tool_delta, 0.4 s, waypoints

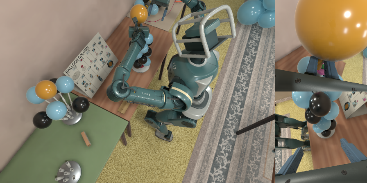R 129 802 997, -27 80 -54, -89 1 46, 91. L 9 723 825, 1 32 95, 100 0 -1, 15. Base. Camera 1144, 0 89 46, 100 0 0

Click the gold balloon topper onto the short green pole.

R500500500500501500500 L508516512501500499485 B499500500
